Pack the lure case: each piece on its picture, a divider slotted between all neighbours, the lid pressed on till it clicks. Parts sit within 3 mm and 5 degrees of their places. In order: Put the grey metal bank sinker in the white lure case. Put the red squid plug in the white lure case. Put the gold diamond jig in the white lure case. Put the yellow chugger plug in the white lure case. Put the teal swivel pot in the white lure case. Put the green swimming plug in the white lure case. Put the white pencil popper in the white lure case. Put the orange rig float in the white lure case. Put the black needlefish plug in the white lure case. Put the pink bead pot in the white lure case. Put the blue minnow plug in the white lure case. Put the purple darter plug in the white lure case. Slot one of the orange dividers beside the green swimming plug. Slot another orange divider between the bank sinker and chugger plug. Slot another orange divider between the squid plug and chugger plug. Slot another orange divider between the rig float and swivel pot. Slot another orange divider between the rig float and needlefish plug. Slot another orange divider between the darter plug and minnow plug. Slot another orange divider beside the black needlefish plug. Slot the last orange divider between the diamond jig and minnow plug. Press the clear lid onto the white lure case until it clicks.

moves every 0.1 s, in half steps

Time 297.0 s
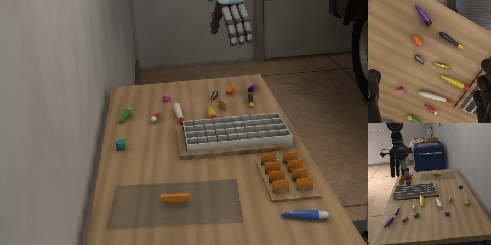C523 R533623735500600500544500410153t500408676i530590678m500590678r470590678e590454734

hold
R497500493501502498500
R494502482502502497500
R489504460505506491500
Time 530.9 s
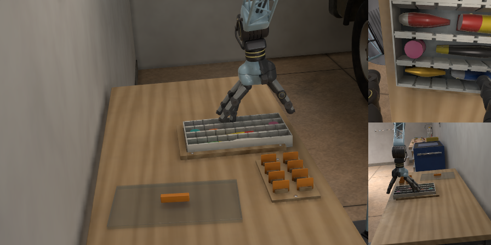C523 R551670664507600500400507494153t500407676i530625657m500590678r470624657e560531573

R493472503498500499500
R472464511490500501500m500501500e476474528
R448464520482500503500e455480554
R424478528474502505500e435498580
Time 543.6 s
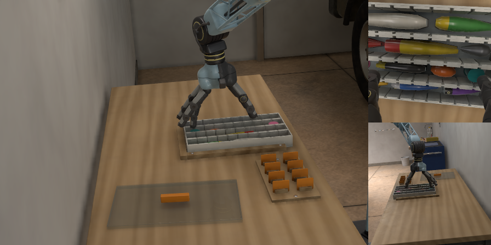C523 R520666651507600501400507494153t500407676i530624657m500591678r470624657e568538566

hold
R500510500e471456524
R500520500e469462523
R498518499
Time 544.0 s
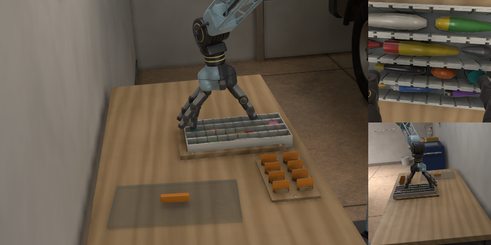C523 R520668651507600500400507494153t500407676i530625657m500591678r470624657e565533569

R503512499
R502502497
Rm500499500
hold
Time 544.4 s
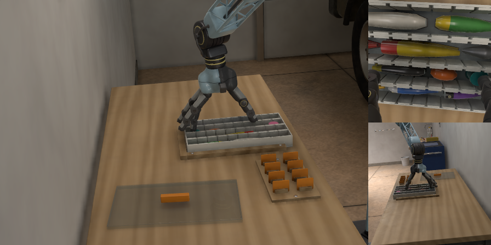C523 R520669651506600500400506494153t500407676i530624657m500592678r470624657e565534569

hold
hold
Rm500498501
R501502503
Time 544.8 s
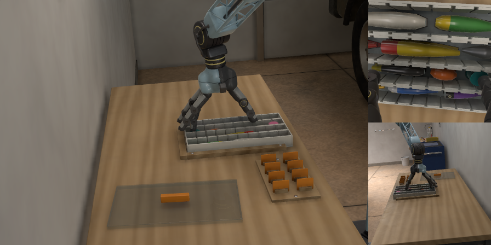C523 R520669651506600500400506494153t500407676i530624657m500592678r470624657e565534569

hold
R501502506m500497501
hold
R501500503
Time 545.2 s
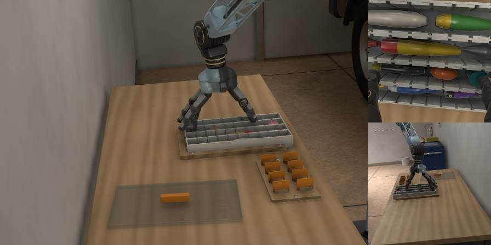C523 R520669652506600500400506494153t500407676i530624657m500591678r470624657e564534569

R500498500
R500492500
R500482500
R496472502498500499500
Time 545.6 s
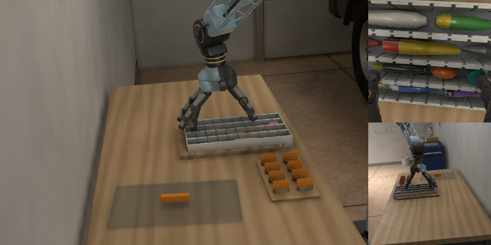C523 R520668651507600500400507494153t500407676i530624657m500589678r470624657e564533569

R476466509490500501500m500501500e476476523
R450466521482500503500e450480551
R418482534469502504500e429522574
R402498541464502506500
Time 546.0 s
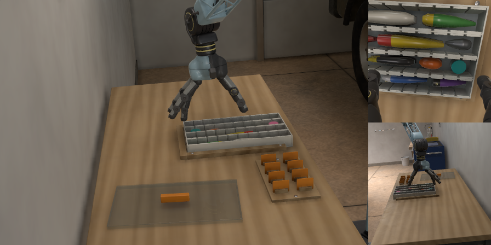C523 R511661655505599489400504493153t500407676i530625657m500590678r470624657e556530578

R415508535466502505500
R438500525475502506500
R471502513486500503500
hold
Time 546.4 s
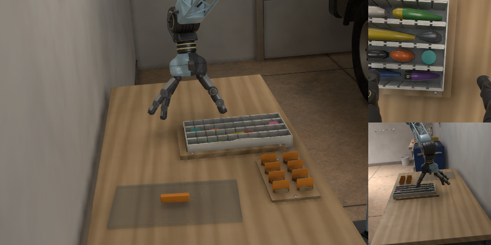C523 R498662660503596471400501493153t500407676i530624657m500590678r470624657e543532595

hold
hold
R490500487505502503500
R474502465513502506500
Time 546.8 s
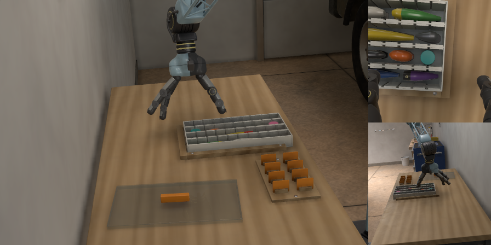C523 R497662659502596472400500494153t500407676i530624657m500590678r470624657e544532594

R453504431525502509500
R439506408533502511500e589546386
R438512406534502514500e593556391
R449522422529500513500e578554419
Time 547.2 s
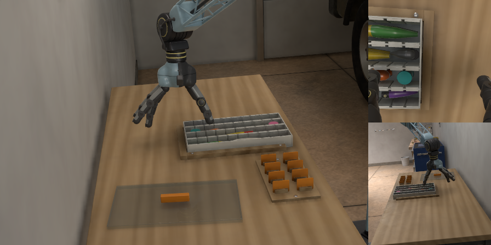C523 R486664644495599491400495495153t500407676i530624657m500590678r470624657e558539576

R467524454518500509500
R485524482
R495514497
hold
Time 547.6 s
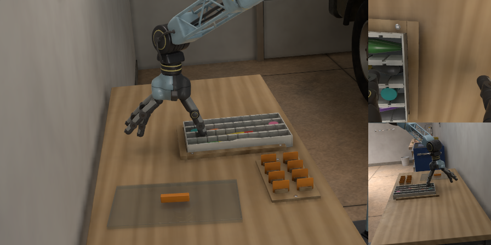C523 R481668638492600499401492494153t500407676i530624657m500590678r470624657e563544571

hold
hold
R501510498
R502520497
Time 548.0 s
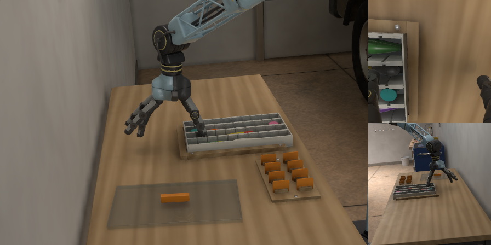C523 R481669637491600499401491494153t500407676i530624657m500590678r470624657e564544571

R503520499
R500510500
hold
R500502500t500501500
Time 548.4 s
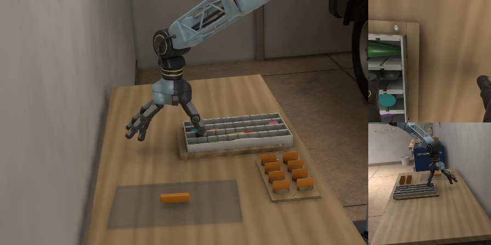C523 R482671637492600499401492494153t500407676i530624657m500590678r470624657e563545571

hold
hold
R494500501
R492502502
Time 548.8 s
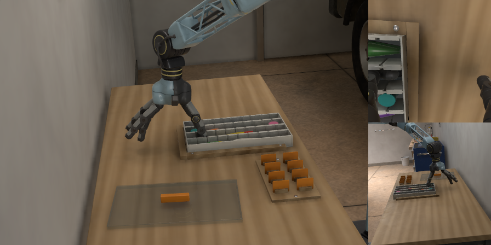C523 R481671637492600499401492494153t500406675i530624657m500590678r470624657e563545571

R489502503t500502501
R492500502
R494500501
hold
R500498500
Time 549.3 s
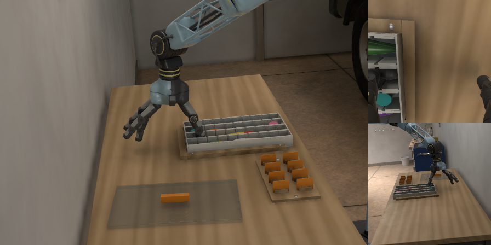C523 R480672638492600499400492494153t500406675i530624657m500590678r470624657e562546572

R500492500t500503502
R500482500
R503474502t500501501
R519464512492498498500
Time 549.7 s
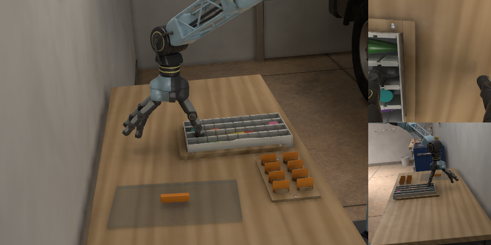C523 R480668638491600499401491494153t500408677i530624657m500590678r470624657e563543572

R538462526483498494500t500499499e476458520
R563472543471500489500e456458545
R579486551464500485500e439466566
R569494545466498486500e442474568
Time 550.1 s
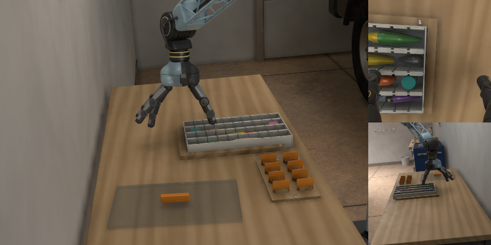C523 R491662645497598482400496494153t500408676i530624657m500590678r470624657e555535579

R551500531476498490500e455490554
R524496515487500494500e474490531
R511500505495500497500e489500514
R502500501e498502503
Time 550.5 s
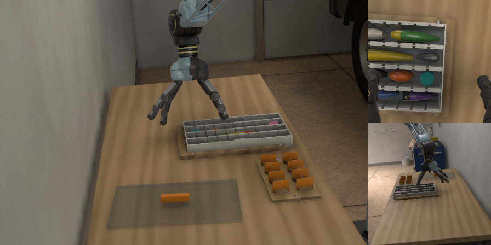C523 R498662648501596471400499494153t500407676i530624657m500590678r470624657e549533586

Re499504502
hold
hold
R510500506503500499500
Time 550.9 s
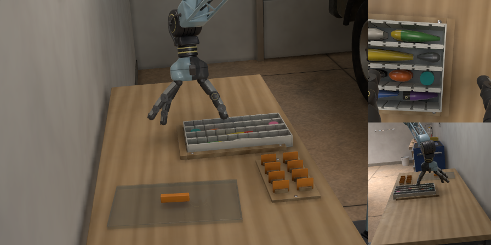C523 R498662649502596471400500494153t500408676i530624657m500590678r470624657e549533586

R527498514508500498500
R550498526518498494500
R571498537526498492500e537516455
R583500544529498492500e550528442
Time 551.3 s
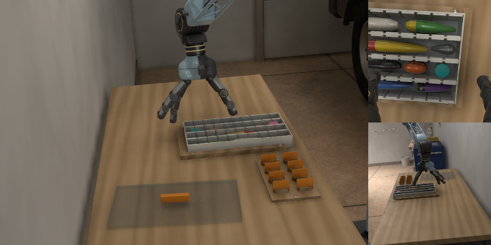C523 R508662654505598481400504493153t500408676i530624657m500590678r470624657e554534580

R585502545530500493500
R572510540526500492500
R552520530519500493500
R527522517510498495500
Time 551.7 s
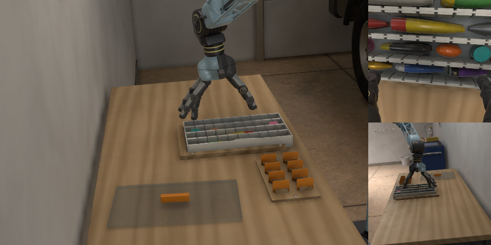C523 R522664662509600498401509495153t500407676i530624657m500590678r470624657e562540572

R511518505
R502510501503500499500
hold
hold
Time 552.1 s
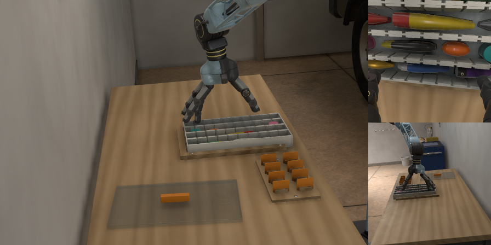C523 R524667663510599501401510494153t500407676i530624657m500590678r470624657e563542571

hold
R501510498e503514499
R501520498
R501520498
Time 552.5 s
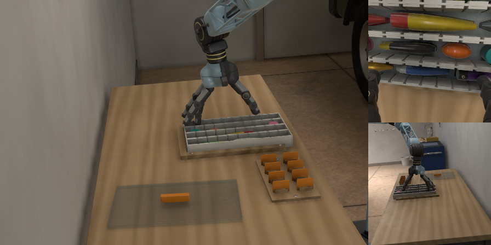C523 R524669662510599501401510494153t500407676i530624657m500590678r470624657e563545571

R499510502
R499504502
hold
hold
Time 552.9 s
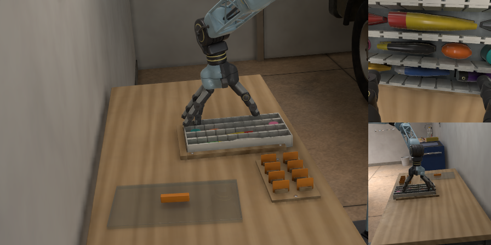C523 R524670662510600501401510494153t500407676i530624657m500590678r470624657e563545572

hold
hold
R502502501
hold
R503500502m500501499
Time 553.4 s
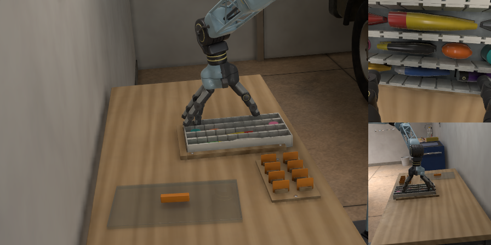C523 R524670663510600501401510494153t500407676i530624657m500591678r470624657e563545571

hold
hold
R500498500m500499500
R500492500m500499501
R500482500m500498501
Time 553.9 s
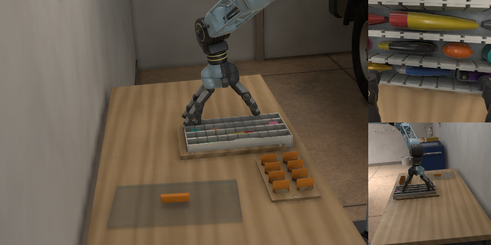C523 R524669663510599501401510494153t500408676i530624657m500591677r470624657e563545571

R496472502498500499500m500499501
R475464510489500503500
R450466521481500505500e452480548
R427480530474500508500e435500575
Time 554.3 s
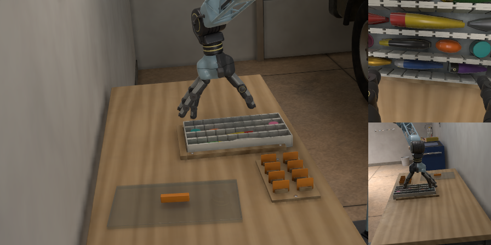C523 R519663664508599494401508494153t500408676i530624657m500590678r470624657e558540576

R415496535469502509500e419500601
R419502532469502509500e420492608
R434502527474502508500e437498595
R459500517482502506500
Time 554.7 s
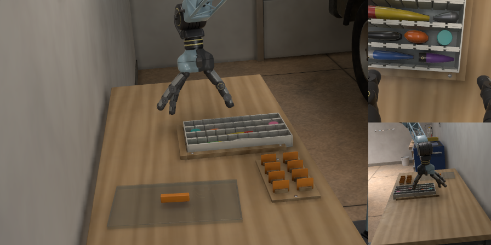C523 R503662670504597475400502493153t500408676i530624657m500590678r470624657e543540595

R482500506
hold
hold
hold
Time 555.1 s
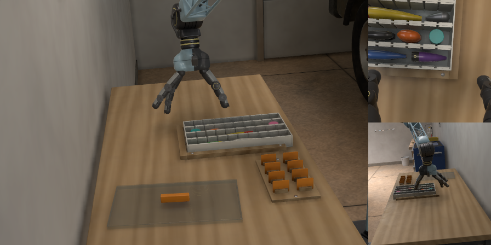C523 R501662671502596471400500494153t500408676i530624657m500590678r470624657e541539599

R494500487505502503500
R485498467513504506500
R472496436525506509500e545458427
R462496413533506511500
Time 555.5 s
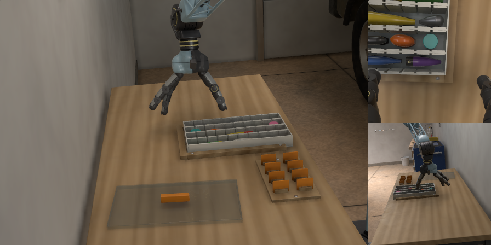C523 R498662665498598479400497497153t500408676i530624657m500590678r470624657e546536591

R462502413533506511500
R470514430530504509500
R481520458519502507500e528486466
R492520483
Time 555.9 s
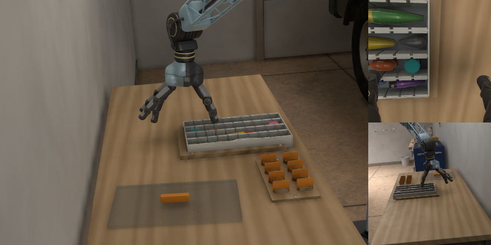C523 R491665651492600499400492499153t500408676i530624657m500590678r470624657e558534575

R497510498
hold
hold
hold
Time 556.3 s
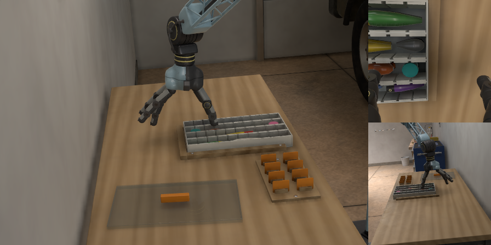C523 R491666650491600499400491499153t500408676i530624657m500590678r470624657e558533576

R499510502
R501520498
R501520498
R500512500
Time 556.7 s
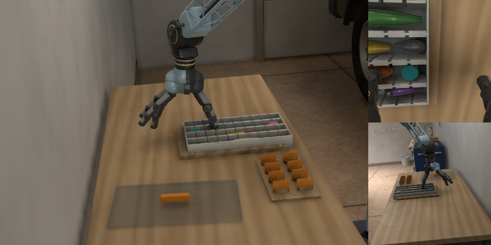C523 R491669651491600500400491499153t500407676i530624657m500590678r470624657e558535576

hold
hold
hold
R500502496502494501500
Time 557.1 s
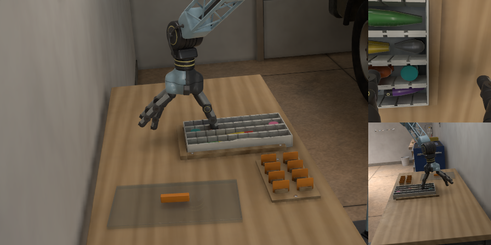C523 R491669651492600499400492499153t500407676i530624657m500590678r470624657e557535577

R501502491502490501500
R501502487499486502500
R502502489499486502500
hold
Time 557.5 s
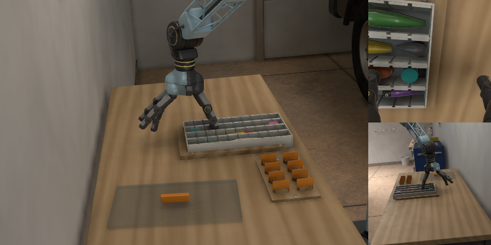C523 R491669649492600499401492491153t500407676i530624657m500590678r470624657e558535576

hold
R500498500
R500494500
R500482500
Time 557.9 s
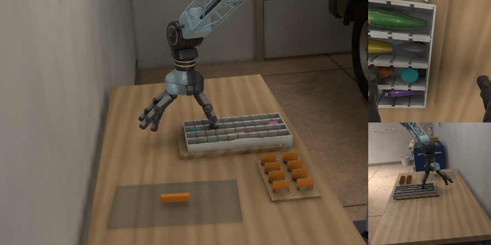C523 R491669649492600499401492490153t500407676i530624657m500590678r470624657e558535575

R504472500e504484493
R523464512490500496500e493470507
R548468529481502493500e473464533
R574482548470504488500e448466562
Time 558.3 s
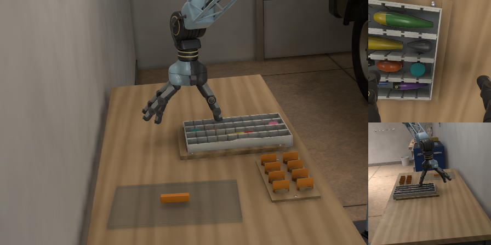C523 R496662651493600493401493490153t500407676i530624657m500590678r470624657e557529577

R591498558464506485500
R580500549468504487500
R558506536476502490500
R530502516
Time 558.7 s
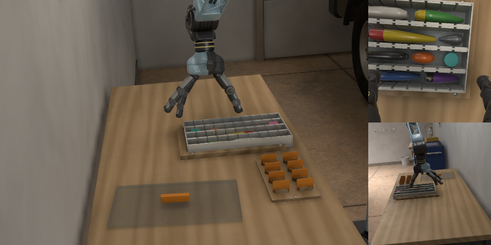C523 R511662660500596473400498494153t500407676i530624657m500590678r470624657e545526592

hold
hold
hold
R511500493502502501500
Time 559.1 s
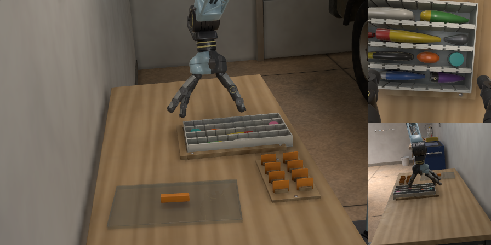C523 R513662660501596471400500494153t500407676i530624657m500590678r470624657e544526594

R528500482508502502500e526498462
R550498460515502507500
R570498444523502509500e566452419
R585498435528502512500e572416429
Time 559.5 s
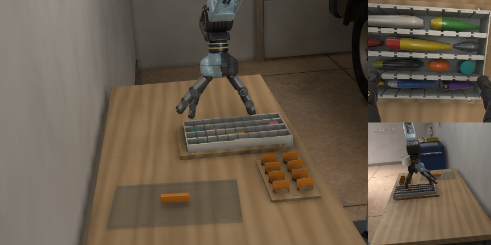C523 R522662654497598480400496495153t500407676i530624657m500590678r470624657e553521582

R590498433529500513500e574402437
R580506443525500509500e574446437
R559516457520500505500e568490436
R534524476512500503500
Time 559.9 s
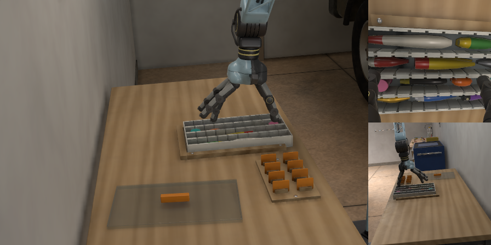C523 R537664643489599497401489495153t500407676i530624657m500590678r470624657e567510569

R513520490
hold
R500504500
hold
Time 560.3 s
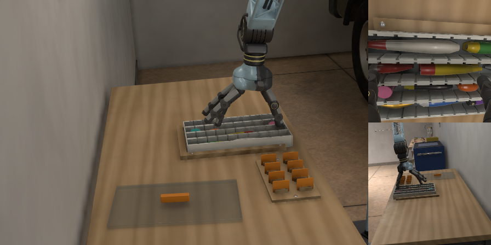C523 R539667642489599499401489495153t500407676i530624657m500590678r470624657e570512567

hold
R500510500
R498520499
R500520500
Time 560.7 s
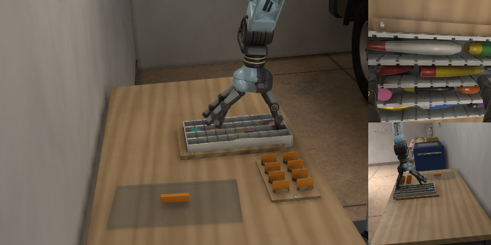C523 R539669641489599499401489494153t500407676i530624657m500590678r470624657e569514567

R500510500
hold
R500502500
hold
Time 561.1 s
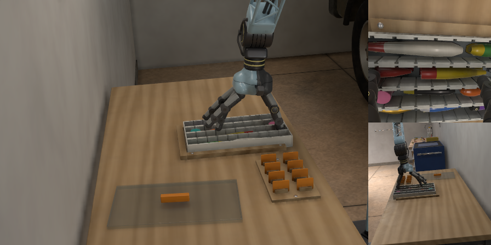C523 R539670641489599499401489494153t500407675i530624657m500590678r470624657e569515567

hold
hold
Rt500501501
R497500501
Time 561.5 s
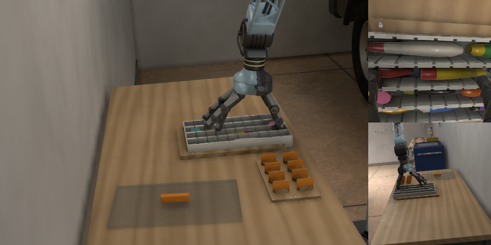C523 R539670641489599499401489494153t500406675i530624657m500590678r470624657e569515567

Rt500502501
hold
hold
Rt500502501
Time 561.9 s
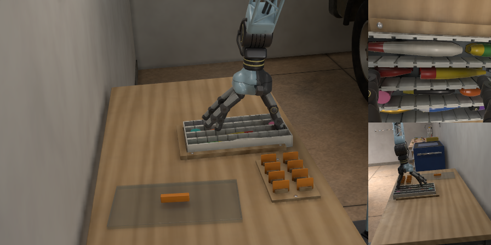C523 R539670641489599499401489494153t500407676i530624657m500590678r470624657e569515567

R499498502
R499492502e505498496
R500482500e510492495
R503474502
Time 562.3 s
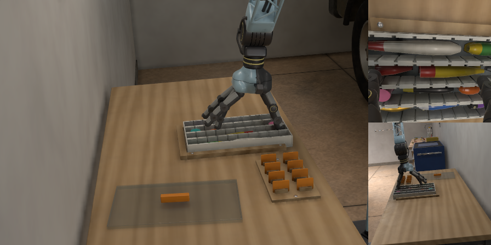C523 R539668641489599499401489495153t500408676i530624657m500590678r470624657e569514567

R517466510492498498500t500499500
R530464523481498493500
R549478539471500487500e425496576
R559494548466498483500e420540573
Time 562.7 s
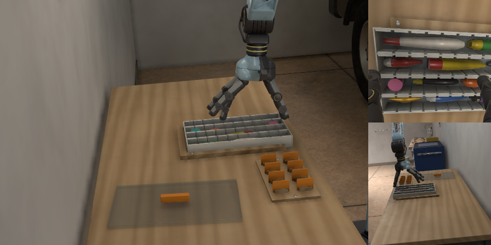C523 R545662645493599488400492495153t500407676i530624657m500590678r470624657e562509575

R558504543467498485500e421546576
R545504530474498489500e431530577
R525502517485500493500
R511502509
